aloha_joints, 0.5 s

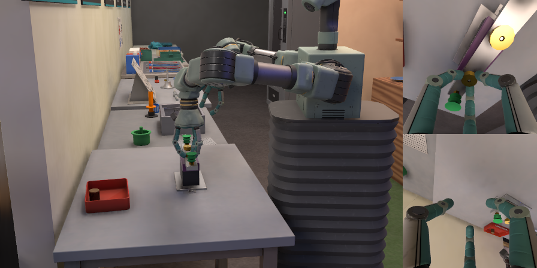R joints 96 43 -83 132 -139 111 132, 458 -155 210, 40 6 -91, -16 99 -1, 70, tips 0 -43 146, 37 21 147, -37 21 147. L joints 104 29 -111 105 -111 94 -64, 476 142 116, -2 9 -100, -31 -95 -8, 23, tips 0 18 145, 17 -11 146, -18 -10 147. Torso joints 387. Base. Camera 311 1575 579, 9 -96 -27, -100 -9 -1
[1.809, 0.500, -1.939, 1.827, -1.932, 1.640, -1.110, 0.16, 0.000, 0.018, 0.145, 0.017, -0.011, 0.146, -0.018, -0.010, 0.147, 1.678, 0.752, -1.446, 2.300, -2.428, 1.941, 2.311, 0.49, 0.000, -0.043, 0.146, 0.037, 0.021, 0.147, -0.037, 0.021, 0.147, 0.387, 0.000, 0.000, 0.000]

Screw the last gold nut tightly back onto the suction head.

[1.847, 0.483, -1.993, 1.825, -1.887, 1.589, -1.673, 0.06, 0.000, 0.004, 0.139, -0.003, 0.004, 0.133, 0.008, -0.001, 0.132, 1.679, 0.751, -1.446, 2.300, -2.429, 1.941, 2.312, 0.49, 0.000, -0.043, 0.147, 0.038, 0.022, 0.147, -0.037, 0.021, 0.147, 0.387, 0.000, 0.000, 0.000]
